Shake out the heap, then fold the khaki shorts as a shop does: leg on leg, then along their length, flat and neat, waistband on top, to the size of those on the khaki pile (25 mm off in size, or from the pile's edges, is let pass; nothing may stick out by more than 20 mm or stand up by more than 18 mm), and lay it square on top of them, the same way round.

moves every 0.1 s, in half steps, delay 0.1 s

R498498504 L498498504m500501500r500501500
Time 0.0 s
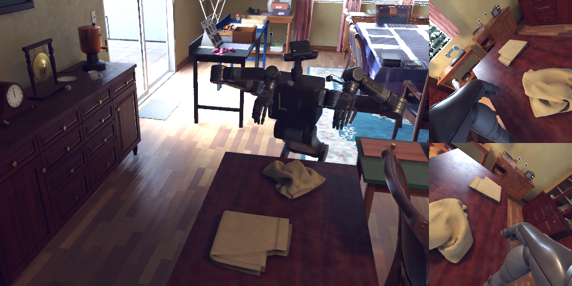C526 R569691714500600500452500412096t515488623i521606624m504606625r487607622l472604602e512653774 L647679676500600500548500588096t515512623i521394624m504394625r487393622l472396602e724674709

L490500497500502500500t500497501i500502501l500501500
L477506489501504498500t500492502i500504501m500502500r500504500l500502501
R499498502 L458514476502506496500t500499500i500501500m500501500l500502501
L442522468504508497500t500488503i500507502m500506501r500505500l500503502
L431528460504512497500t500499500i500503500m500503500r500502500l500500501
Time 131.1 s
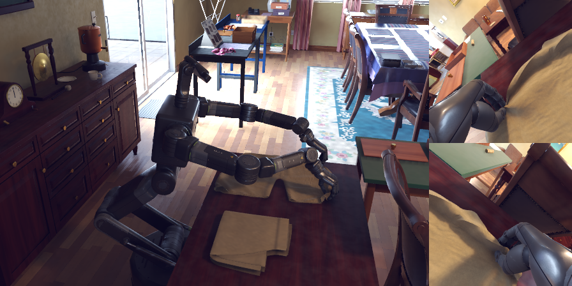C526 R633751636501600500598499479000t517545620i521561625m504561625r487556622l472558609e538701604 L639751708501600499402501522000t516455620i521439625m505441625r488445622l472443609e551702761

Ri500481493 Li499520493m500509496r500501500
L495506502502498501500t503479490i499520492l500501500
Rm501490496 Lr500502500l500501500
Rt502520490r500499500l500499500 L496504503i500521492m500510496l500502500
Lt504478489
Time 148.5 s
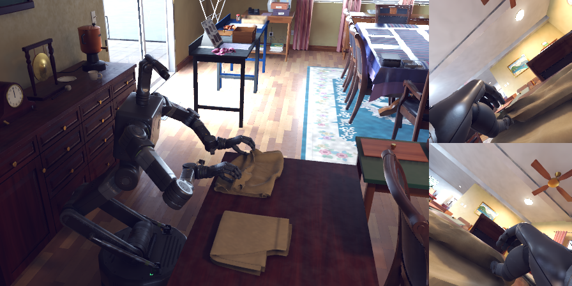C526 R531743656583553481552415489032t515523625i521570625m504571625r488571622l472573609e468723591 L553743727583553482448585511029t515475625i521431625m504431625r487430622l472428609e469730810

Rm500501500
hold
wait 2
B496501500
B484502500
R497496501501500498500 B467505500
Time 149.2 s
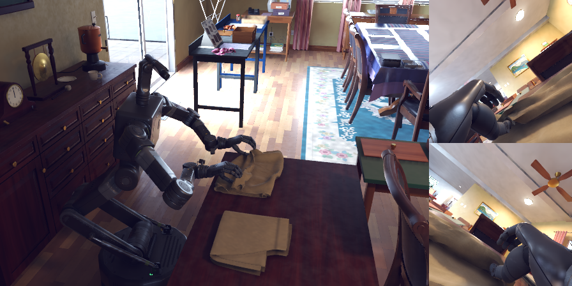C526 R531742656582553481552415488040t515519625i521574625m504574625r488575622l472577609e466722592 L553743727583554482448584511040t515480624i521426625m504426625r487425622l472423609e467730811

B453506500
R488492503 L488492503501500498500 B449507501
B453506501
L505502498 B467505500
B484503500
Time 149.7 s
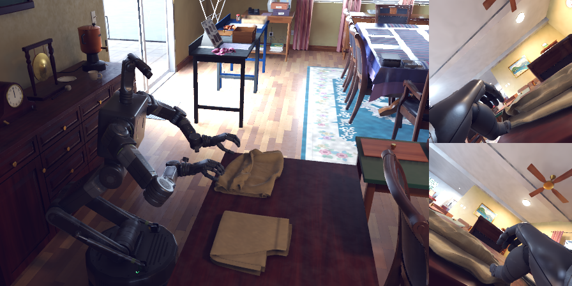C526 R509741662583552482551415488040t515519625i521574625m504574625r488575622l472577609e447723596 L530742732583553482448585511040t515480624i521426625m504426625r487425622l472423609e447730815

hold
hold
hold
hold
hold
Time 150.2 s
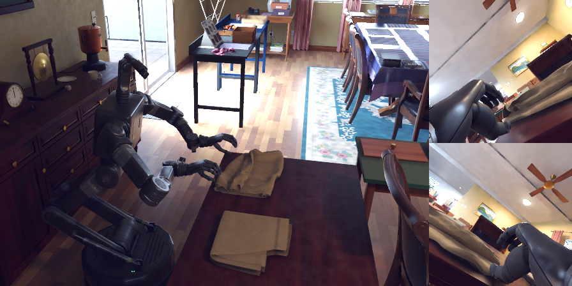C526 R507742662583553482552415488040t515519625i521574625m504574625r488575622l472577609e443723597 L529743733583554482448584511040t515480624i521426625m504426625r487425622l472423609e444730816

hold
hold
hold
hold
hold
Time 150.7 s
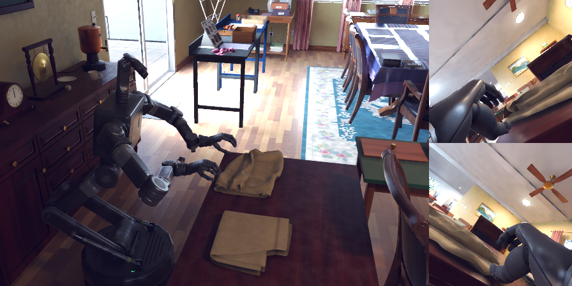C526 R506742662583553482552415488040t515519625i521574625m504574625r488575622l472577609e443723597 L528743733583553482448585511040t515480624i521426625m504426625r487425622l472423609e443730816

R499486497502500505500 L497484501502500505500
R497472496503500512500 L496470503503500512500
R498456495504500520500 L496454503504500520500
R499448493506500525500 L495444502504500524500
R500440491506500529500e510452485 L497436501507500528500
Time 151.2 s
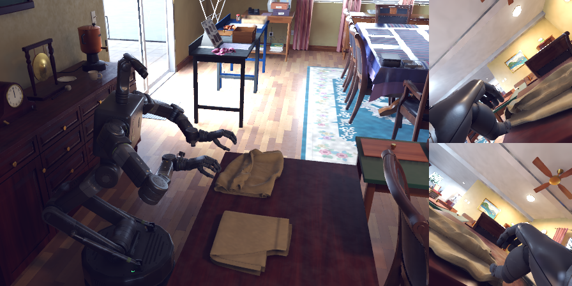C526 R506735661576563483562423486040t515519625i521574625m504574625r488575622l472577609e444718595 L527736733576563484438577513040t515480624i521426625m504426625r487425622l472423609e446724818

R500438491508500530500l500501500e513448486 L499436502508500530500t500501500
R503440495507498532500e514450489 L502440501507502532500
R504446495507498532500t500498500i500502500m500502500r500502500l500502500e514454494 L503444499507502532500t500502500i500498500m500498500r500498500l500498500
R507448495507500532500e514454498 L505448498509500533500
R512450493509502533500t500497500i500502500m500502500r500502500l500502500 L510450498509500533500t501502500i500498500m500498500r500498500
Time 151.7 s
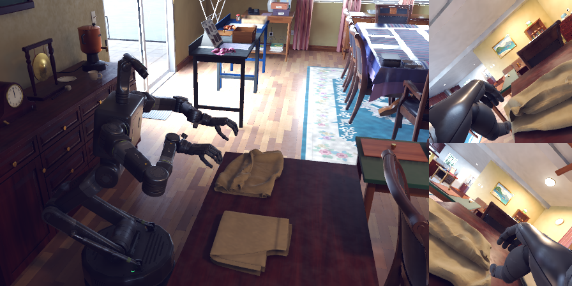C526 R507722660555582488581443483043t515518625i521576625m504576625r487576622l472578610e447706592 L528722734555582488420557518043t514482624i521424625m504424625r487424622l472422609e455709818

R519452489509500533500m500502500r500502500 L514452498509500533500i500498500m500498500r500498500l500499500
R521456488507500532500t500498500i500502500m500502500r500502500l500502500 L519454498506500534500t500502500i500498500m500498500r500498500l500498500
R527456484507500532500t500498500m500502500r500502500 L524454496506500534500t500502500i500498500m500498500r500498500
R532458484509500533500t500498500i500502500m500502500r500502500l500502500 L529456496507500532500t500503500i500498500m500498500r500498500l501498500
R536458482509500533500t500498500i500502500m500502500r500502500l500502500 L534458494509500533500i500498500m500498500r500498500l501498500e541446456
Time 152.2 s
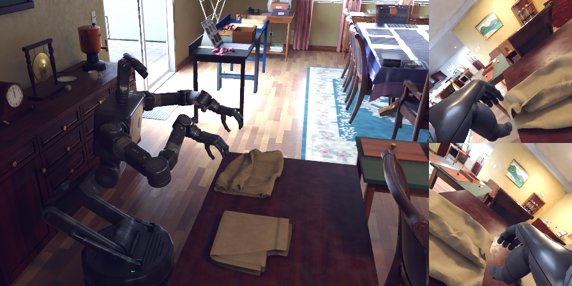C526 R512711657529595494593470479049t514515625i521578625m504579625r487579622l472581610e450696593 L533711733529595494407530520048t515485624i521422625m504421625r487421622l472419609e465697811

R536462482507500532500t501498500i500502500m500502500r500502500l500502500e518464513 L536462495507500532500t500502500i500498500r500498500l500498500e539450452
R538466481506500529500t501498500i500502500m500502500r500502500l500502500 L538466496508500530500t500502500i500498500m500498500r500498500l500498500
R537470482507500528500t500498500i500502500m500502500r500502500l500502500 L536472495507500528500t500502500i500498500m500498500r500498500l500498500
R529480485505500522500t500498500 L529478494505500522500t500502500
R523484489504500515500 L522484495504500515500
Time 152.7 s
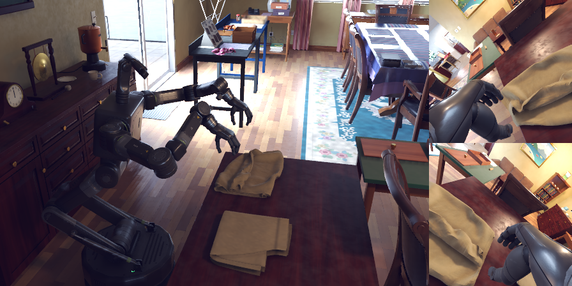C526 R521704653504600499598496479054t515512625i521581625m504582625r487582621l472584610e455689598 L541704732503600499402504522054t515488624i521419625m504418625r487418622l473416609e473686798

R510490494503500508500 L512490499
hold
L497498501500500500500
hold
hold
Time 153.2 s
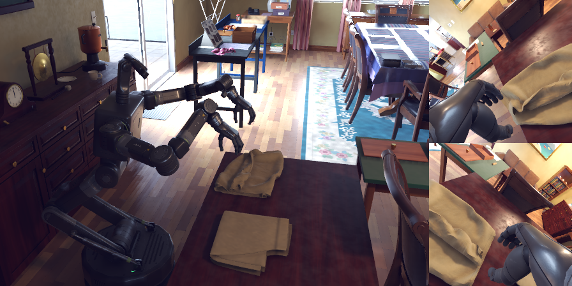C526 R522703652500600500598500479055t515512625i521581625m504582625r487582621l472584610e456688599 L542703732500600500402500522055t515488625i521419625m504418625r487418622l473416609e474685796

R509508500 L503508488
R517520502499500502500t500501500i500499500r500499500l501499500 L509518476501500503500t500499500r500501500l500501500
R526534501500500504500m500499500 L518532462i500501500m500501500
R532542502t500502500i500498500m500498500r500498500l500499500 L522542455500498504500i500501500r500502500l500502500
R537552502502500505500t500505500i499498500m500499500l500499500 L522552450500498504500t500495500i500503500m500502500r500501500
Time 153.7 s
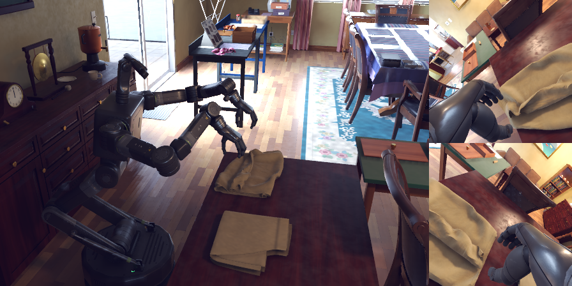C526 R527709652498600500598502478053t515513625i521580625m504581625r487581622l473583610e457691601 L546709725498600500402498521053t515487624i521419625m504419625r487419622l473417609e477687789

R536556504502500505500t500502500m500498500r500498500 L522556450502500505500t500498500i500502500m500502500r500502500
R531560504502500505500t500504500i500498500l500498500 L520560454502500505500t500494500i500503500m500502500r500501500l500501500
R526562506500500504500t500509499i500495500m500496500r500498500 L518562458502500505500t500499500i500501500m500502500r500502500l500501500
R521564503500500504500t500501500i500499500m500499500r500499500e505522513 L515566465502500505500t500496500i500502500l500501500
R518564504500500504500t500498500m500499500r500499500l500499500e504522511 L512566470500500504500t500501500i500501500l500502500
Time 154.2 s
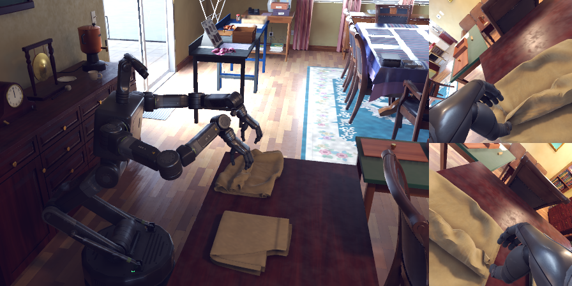C526 R535725653492600501597508479041t515521624i521576625m504578625r487579622l472581610e460697605 L551725714492600502403492521046t515483625i521422625m504422625r487421622l473419609e480693777

R513568506e502526510 L507568477500500504500m500501500e502524472
R507570508501500503500 L504568482l500501500
R504566506 L502566487
R502562505 L500564491
R500554504 L498554495
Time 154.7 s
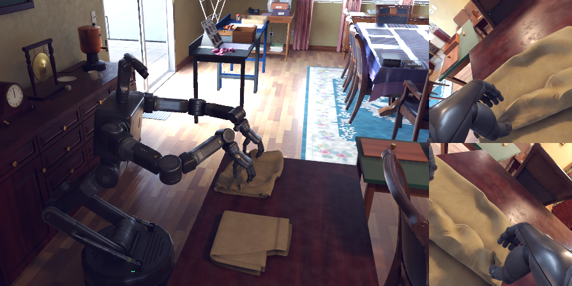C526 R538743655490599502597510479046t515517624i521578625m504578625r487578622l472580610e459704607 L553743709490599502403489521046t515484625i521423625m504423625r487422622l473420609e480700772

R501538503 L499538497
R499520502 L498520499
hold
hold
hold
hold
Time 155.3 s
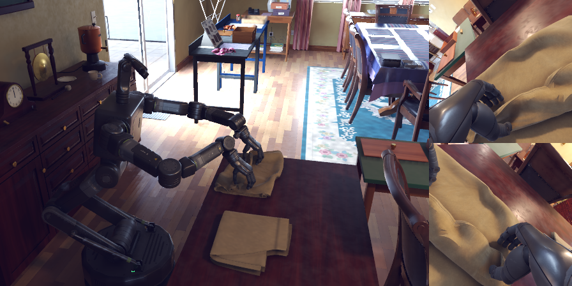C526 R538749655490599502597510479046t515517624i521578625m504578625r487578622l472580610e459707607 L553749709490599502403490521046t515484625i521423625m504423625r487422622l473420609e480703771

hold
R499496502
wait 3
R497496501t500502500i500497500m500497500r500497500l500498500 L496498503t500498500i500502500m500503500r500503500l500502500
R495496502t501511499i500495500r500494500l500494500 L495498502t500494499i500503499m500502499r500507500l500506500
Rt502523495i500489499m500494499 L495498502t500498500i500502500m500502500r500502500l500501500
R495498502t503534489i500483496m500491497r500495500l500495500 L495498502t500496500i500504500m500505500r500505500l500504500
R495500502t502528490i500484496m500489498r500495500l500495500 L495498502t500497500l500504500
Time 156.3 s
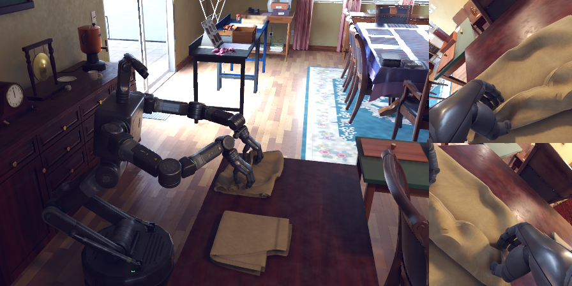C526 R538748655490600502597510479023t516533622i521569625m504573625r487573622l472575610e459707607 L552749709490599502403490521040t515480624i521425625m504425625r487426622l472424609e480703772

R495500502i500488497m500491499r500493500l500493500 L495498502t500496500i500504500m500505500r500505500
R495498502t500506499i500492499m500493500r500493500l500493500 L495498502t500496500i500504500m500504500r500504500l500504500
R495498502t500503500m500495499r500493500l500493500 L495498502t500496500i500504500m500505500r500505500l500505500
R493498501t500501501m500496500r500494500l500494500 L495498502t500496500i500504500m500505500
Rt500500501i499495499r500495500l500495500 L494498504t500496500i500504500m500505500r500505500l500505500
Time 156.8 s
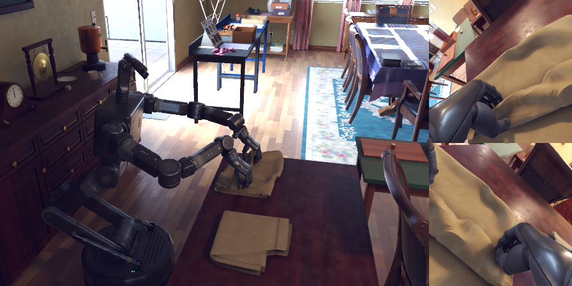C526 R537749655490600502597510479000t517550617i521558623m504560623r487563622l472565610e458707607 L552749709490599502403490521027t515474624i521432625m504433625r487433622l472431609e480704773

R495498502t500500501r500496500l500496500 Lt500496500i500504500m500504500
R495498502t501503500i500495499m500498500r500497500l500497500 L495498502t500496500i500504500m500505500r500505500l500505500
R495498502t501507497i500492497m500497499 Lt500496500i500504500
R494498499t502511495i500489496m501495499r500498500l501498500 L493498501t500496500i500504500m500505500r500505500l500505500
R493500501t502514493i499487495m501495499r500498500 Lt500496500i500505500
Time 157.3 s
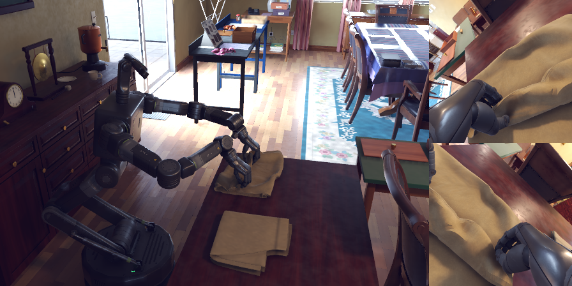C526 R536749655490600502597510479000t516549619i521558624m504558623r487557622l472560610e458708606 L551749709490599502403490521015t515469624i521437625m504440625r487439622l472437609e479704773

Rt503515492i499487495m500494498l500498500 L495498502t499495500i500505500m500505500r500505500l500505500
R495498502t503516492i499487495r500498500 L495498502t499495500i500505500m500505500r500506500l500506500
Ri499486495m500494498l500498500 L495498502t500495500i500505500m500505500r500506500l500506500
Rr500498500 Lt500495500i500505500m500505500r500506500l501506500
Rt504514492i498485494r500498500l500498500 L497498501t500494500i500505500m500506500r500506500l501506500
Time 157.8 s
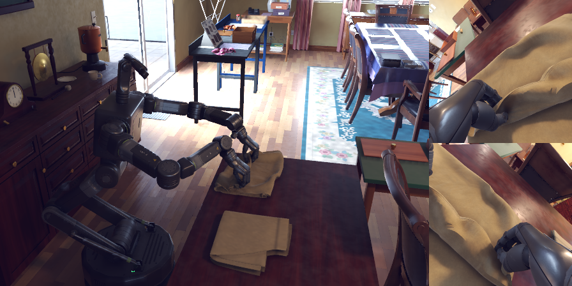C526 R535749655490599502597510479000t515552618i522556624m504554623r487555622l472557610e458708606 L550749710490599502403490521001t515463625i521445626m504447626r487448622l472446610e479704774

Rt504515492i498485494m501495498 Lt500493499i500506499m500506499
Rl500498500 Lt500494499i500507498
Rr500499500 Lt501485495i500508497m501505497
Rt504516491i500484493m500494498 Lt503472488i499514494m501509495
R497498501 Lt504461481i498520491m502512494
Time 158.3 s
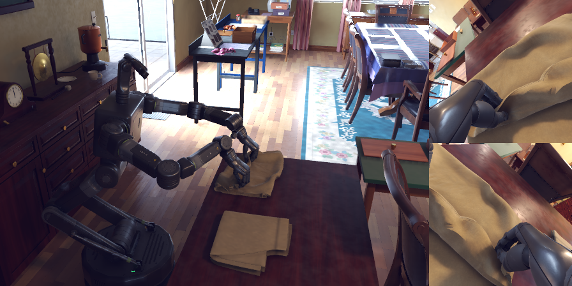C526 R535749655490599502597510479000t515552619i521556625m504554623r487552622l472554610e458708606 L550749710490599502403490521000t515462626i522448626m503449627r487453622l473451610e479704774

Lt504461480m502512493
R497496501r500499500 L497496501
R495492502498500495500 L495492502498500495500
R494486504498500490500 L495486502496500489500
R492482503496500485500i496485494l500499500 L492482503496500485500
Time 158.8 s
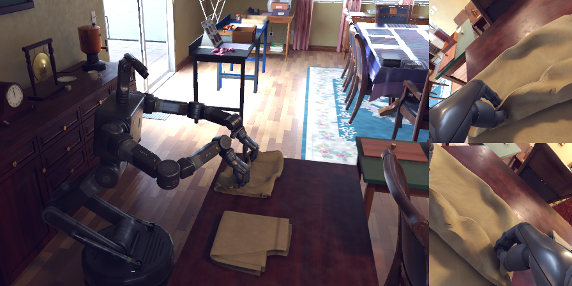C526 R535748656493600501597507479000t515553618i524555624m504553623r487551622l472554610e457708605 L549748710493600501403493521000t516461625i520447626m509449627r487453622l473451610e479705776

R489480504496500480500 L489480504496500480500t504463481i499521490
R486480502495500478500t504516491 L487480505495500478500e493500532
R485480504495500478500t500487506i500499500m500502502r500498500l500497500 L487482505495500478500
R489486504496500485500t500491506i500495500m500498502r500496500l500496500 L490486502496500485500
Rr500496500
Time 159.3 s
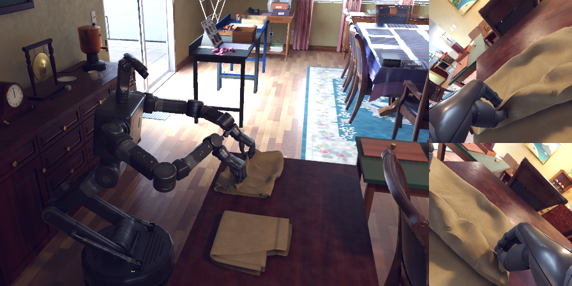C526 R533743656510599498597489479000t514549621i521556626m504553625r487549622l472551610e454709601 L548744710510599498403510521000t516461625i521447626m509448627r487453622l473451610e477705784

Rt501496503i500493499m500495500
Rt501499502i500492498m500494499
R497496501i500491497m500495499
Rt501506498i499490497m501496498
R497498501t503520491i497482493m501491496
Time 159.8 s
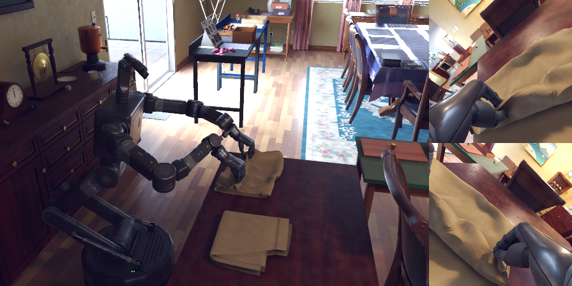C526 R533744656510599497597489479000t515548624i523554627m504549626r487547622l472549610e454709601 L548744710510599498403511521000t516461625i521447626m509448627r487453622l473451610e477705784

Rt505532483i496476489m502488493
Ri497475489
Rt506530484i499475489m503489494
hold
hold
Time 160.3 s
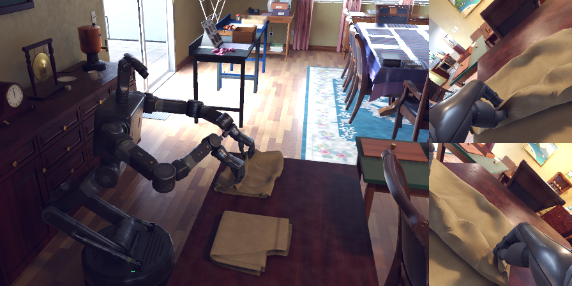C526 R533744656510599497597489479000t513552623i522551626m503548626r487547622l472549610e454709601 L548744710510599498403511521000t516461625i521447626m509448627r487453622l473451610e477705784

hold
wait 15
R500494500t505522489i497483493m501493496r500504500l499503500 L495496502499500497500
R500492500t502498499i499503500m500508499r499514502l497513501 L492494503499500493500
R500488500501500503500t501473502i501520501m500520500r499524502l499524501 L489494504498500490500
R498486499t501465503i499524500m499526500r500523500l501524500 L487494505497500488500
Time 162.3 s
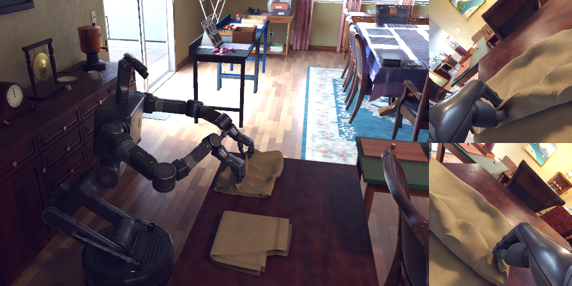C526 R533743656510600498597490479000t514549622i523557627m504555625r487560623l470562611e454708601 L547743710514599497403515521000t516461625i521447626m509448627r487453622l473451610e476706786

R500484500502500505500t501469502i499517499m500522501r501514499l502516499 L484492506496500485500
R500482500t500484499i498510498m501511499r501508498l502508499 L482490505496500485500
R500482500500500504500t500494499i499504499r500505499l501504499 L482490505496500485500
R500482500500500504500 L482492505496500485500
R500482500502500505500 L482492505497500483500
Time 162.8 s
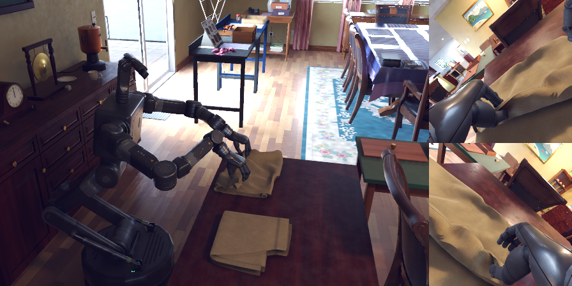C526 R533740656506600498598494479045t515517624i521576625m504577625r487577622l472579610e455707602 L544742711526596494406526521000t516461625i521447626m509448627r487453622l473451610e474708790

R501482498 L482492505497500483500
R499484497501500503500 L482490505496500485500
R498484499500500504500 L482492505496500485500
R500484500502500505500 L483492503496500485500
R500484500 L483492503498500486500e492506512
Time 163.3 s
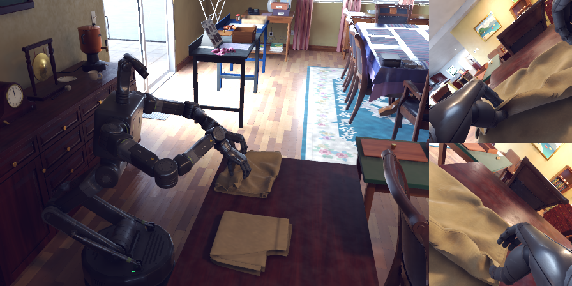C526 R533736656502600500598498479046t515516624i521577625m504577625r487578622l472580609e456704603 L540740712540591491411541520000t516461625i521447626m509448627r487453622l473451610e470713795

R500486500501500503500 L488492503499500488500
R500490500 L490492502497500492500
R500494500
hold
L499496502501500498500
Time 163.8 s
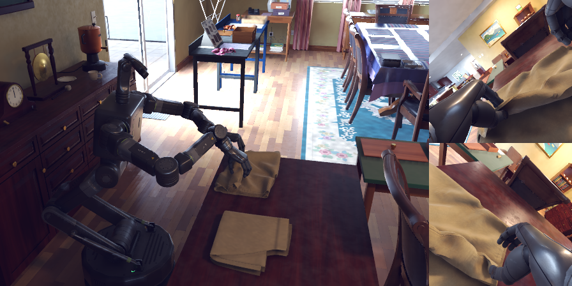C526 R534734655500600500598500479046t515516624i521577625m504577625r487578622l472580609e457703603 L538739712545589490414547519000t516461625i521447626m509448627r487453622l473451610e469713797

hold
L497498501
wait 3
R497498512501500503500
R498500523501500507500t500501500
R501502536502500510500
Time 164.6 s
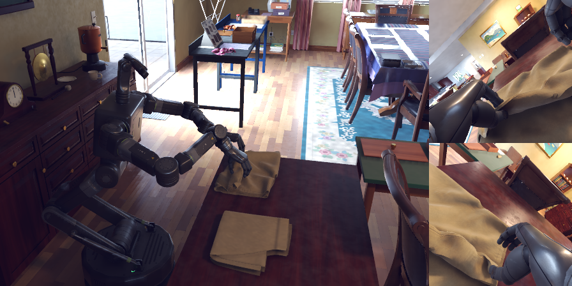C526 R533734656500600500598500479046t515516624i521577625m504577625r487578622l472580609e457703603 L538739712546588490414547519000t516461625i521447626m509448627r487453622l473451610e469713797

R502506541501500512500t500501500r500499500l500499500
R503512544503500512500m500499500
R503518539503500512500
R503524530502500510500
R502528523501500507500
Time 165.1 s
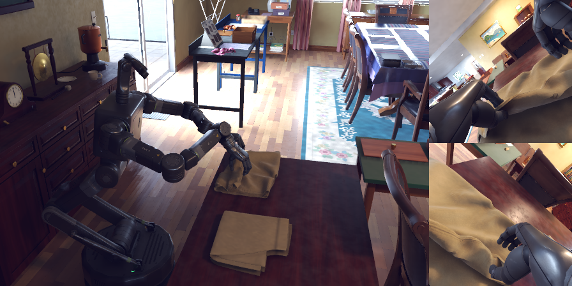C526 R534738667489599502597512479045t515517624i521577625m504576625r487577622l472579609e463704614 L539739712546588490414547519000t516461625i521447626m509448627r487453622l473451610e469713797

R501534516e505510513
R499536511
R499534506
R498526504
R499514502
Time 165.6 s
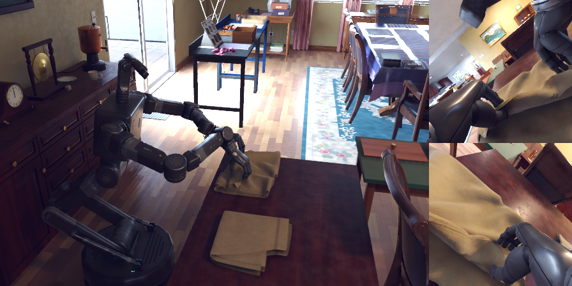C526 R535746670486599503597514479045t515517624i521577625m504576625r487577622l472579609e464707616 L538739712546588490414547519000t516461625i521447626m509448627r487453622l473451610e469713797

R498504499
hold
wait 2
R497498501t500501500i500499500r500496500l500496500
R495498502t501513498i500494499m500497499r500494500l500495500
R493498501t502525495i499487498m500493499
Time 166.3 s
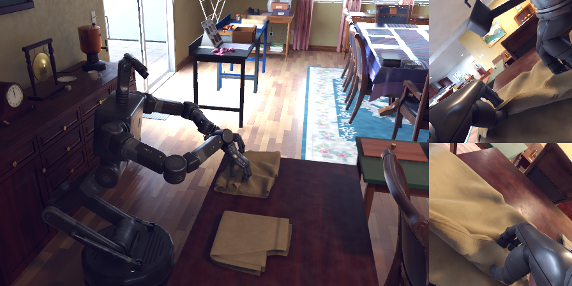C526 R534748670486599503597514479044t515518624i521576625m504576625r487575622l472577609e463708616 L539739712546588490414547519000t516461625i521447626m509448627r487453622l473451610e469713797

Rt503533490i499482496m500490498r500497500l500497500
R496498500t502525491i500485496m500490498r500496500l500495500
R493498501t501516494i500488497m500491498r500493500l500493500
Rt501509497m500493499r500493500l500493500
R494498499t501509497i499489498m500495500r500494500l500494500
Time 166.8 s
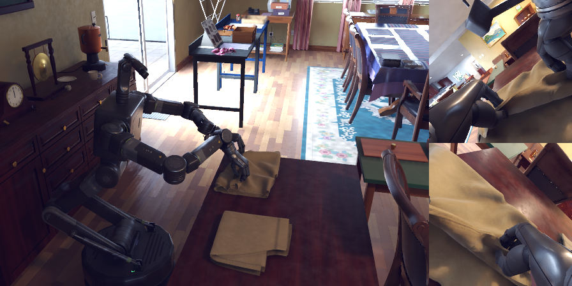C526 R533748670486599503597514479001t517546618i521562623m504563623r487566622l472568609e463708615 L539739712546588490414547519000t516461625i521447626m509448627r487453622l473451610e469713797

R496500500m500495500r500495500l500495500
R493500501t501512495i500487496m500495499r500496500l500496500
Ri500486496m500494499r500496500l501496500
R493498501t502514494
Rt502516493i499484495m500493498r500497500l500498500
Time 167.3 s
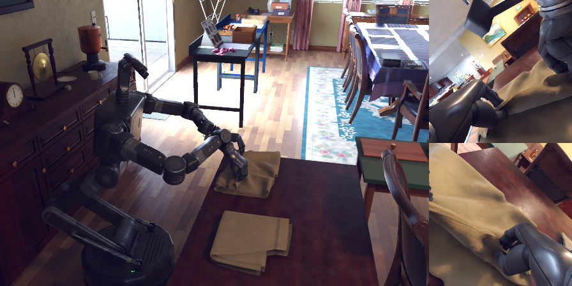C526 R532748670486599503597514479000t517546619i521561625m504560624r487559622l472561609e463708615 L538739712546588490414547519000t516461625i521447626m509448627r487453622l473451610e469713797

R494498499t502518492i499483494m500493498r500497500l500498500
R496498500t502518491i499482493m501492497l500498500
R493500501t502519491i499481493r500498500l500498500
Rm501492497r500498500l500498500
R493500501
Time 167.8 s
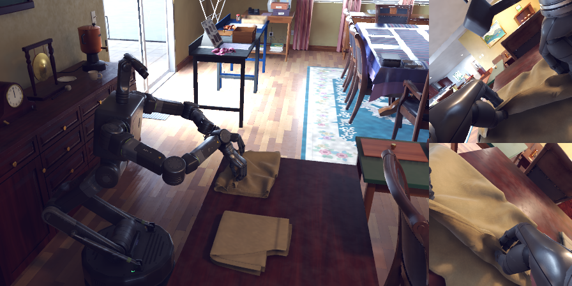C526 R531749671486599503597514479000t517546620i521562625m505559625r487556622l472558609e462709615 L539739712546588490414547519000t516461625i521447626m509448627r487453622l473451610e469713797

Rt502520490i499480492m500491496r500498499
R497498501l500499500
hold
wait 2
R496494500499498497500i499479492 L498498499499502497500
R493488501499496493500 L497498501
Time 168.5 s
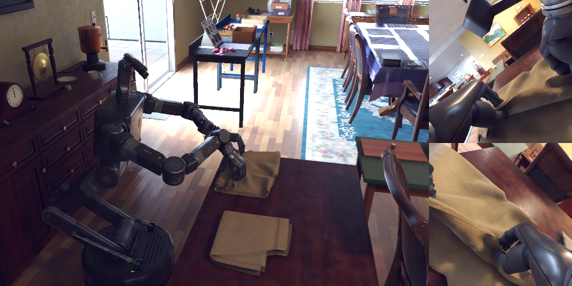C526 R531749671486599503597514479000t517546620i521562626m504559625r487555621l472556609e462709614 L539739712546588490414547519000t516461625i521447626m509448627r487453622l473451610e469714797

R491484500499494488500 L497500501498504495500
R488480501498492486500m500490496 L496500500498506495500
R487480500499490484500l500499500 L496502500497508492500
R486480502498490481500 L496500500497510492500
R484484501498490481500t502521489r500499500 L497502501498510490500
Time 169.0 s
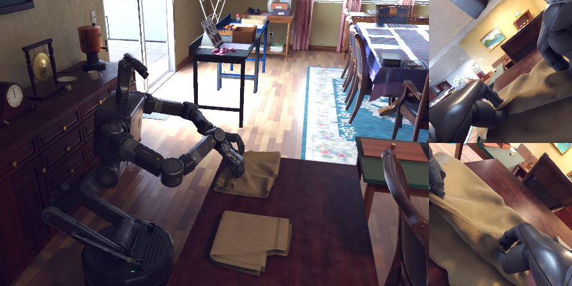C526 R529745671498600501599503485000t517546620i521562626m504559625r487554621l472556609e460709609 L538740712550586486417552522000t516461625i521447626m509448627r487453622l473451610e467715800

R484486501498490481500 L497502501497508492500
R484492501498490481500 L497504501497506492500
R484494501499492479500e482504478 L497502501497506492500
R484496501501492480500e480504477 L497502501495506491500
R483496503501492480500 L495502502495506491500
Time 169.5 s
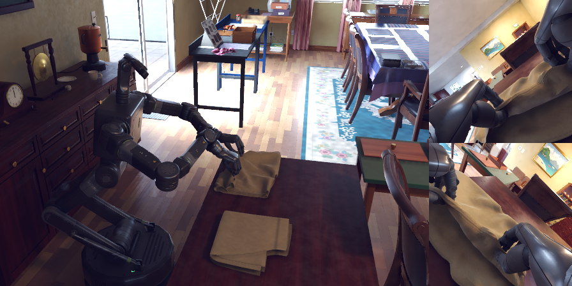C526 R526743671515599500599485493000t517546620i521562626m504559625r487554622l472555609e455710604 L538740712555581481423558527000t516461625i521447626m509448627r487453622l473451610e464717803

R481498502501492480500 L495504502497506492500
R481498502499492479500r501499500 L497504501497506492500
R481498502499492479500i499478492 L497504501497504492500
R481498502499492479500 L496504503495504491500
R481498502501492480500r500499500 L495504502495506491500
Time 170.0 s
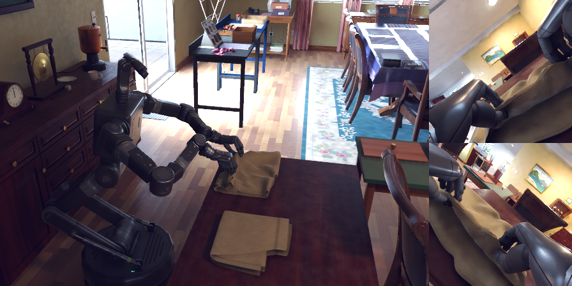C526 R523742672532595501595468500000t518547620i523562626m504558625r488554622l472555609e450714599 L538742712559577476429564528000t516461625i521447626m509448627r487453622l473451610e461721805

R481498502501492480500m501490496l500499500 L496504503497506492500
R484500501501492480500 L497504501497504492500
R484500501500494478500 L496504500497504492500
R484502501500496478500t501521489i496478491r500499500 L496506500497504492500
R484502501501498479500e480516490 L495504502496502494500e494508504
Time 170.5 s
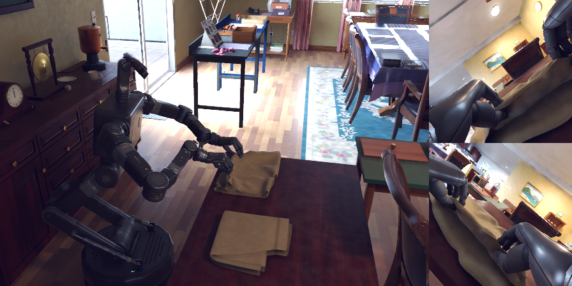C526 R519742672549587503587451506000t519546620i524562626m504558626r488553622l472554609e444718595 L537743712563572471435570530000t516461625i521447626m509448627r487453622l473451610e458724806

R484504501501498479500 L496506503496502494500
R485508499501498479500 L496506500496502494500
R484510501501496479500r500499500 L497506501496502494500
R487510500501498479500t501521489 L496504500498502495500
R488510501503498479500 L495506502498502495500
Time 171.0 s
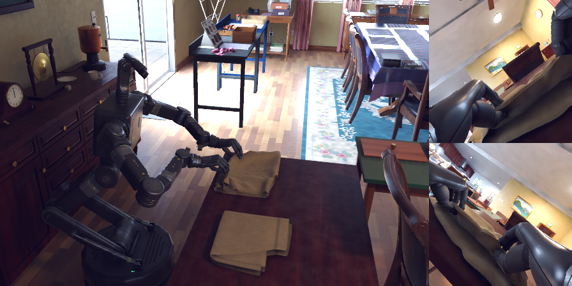C526 R517744672562578506578437507000t518547620i521562627m504557625r488552622l472554609e439722593 L537745712566568468439574528000t516461625i521447626m509448627r487453622l473451610e456726806

R488512501502498481500 L496504503498502495500
R489510499501498485500 L496504503498502495500
R491506500501500489500
R496502500501500494500 L497500501499500497500
hold
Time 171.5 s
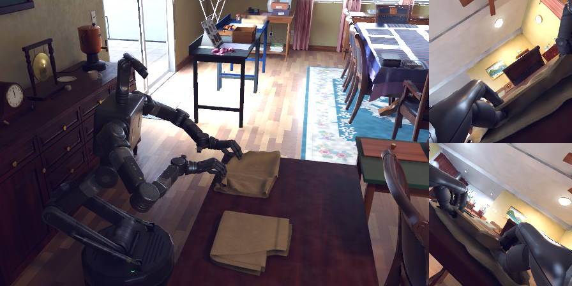C526 R515746673573568508568427507000t518547620i521562627m504557625r488552622l472554609e434728593 L536746713568565466442576529000t516461625i521447626m509448627r487453622l473451610e454729807

hold
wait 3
R500494500 L501496498i498520490
Rt500514494i499482493m500494497r500502500l500502500 L501494498t502471487i499515493m496510494r500498500l499498500
R502494501t498499501i499490497m500499499r500506500l500505500 L503494499t500490495i499503497m496501497r500494499l499492500
R502494501t497488504i499497499m500503500r500507499l500506500 L501494498t498498499i499500499m497499498r500493500l501497499
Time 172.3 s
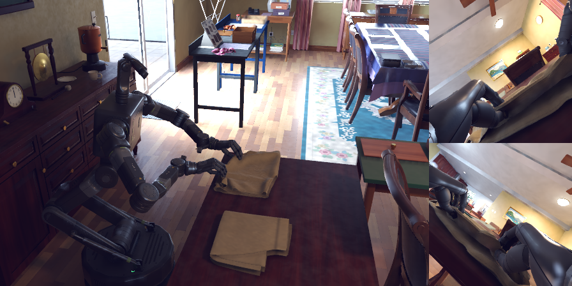C526 R515746673574567508567426507000t518546621i522562626m504557625r488553622l472555609e434728593 L537746712569564466442577528000t517460625i523446626m506448626r487452622l472450609e454729806

R502492501t497485504i500501499m500505500r500508499l500508500 L501494498t498506499i498495499m499492499r500490500l500491500
R500494500i500500499m500503500r500504500l500504500 L501492498t499504500i499498500m499496500r500495500l500495500
R502494501t499490501i500505500m500506500r500507500l500507500 Lt499509500i499493500m499491500r500492500l500491500
R503494499t500498500i500501500m500501500r500502500l500502500 L501494498t500503500i500497500m500497500r500497500l500496500
R503494499t500495499i500506500m500506500r500506500l500506500 L503494499t500507500i500493500m500493500r500492500l500492500
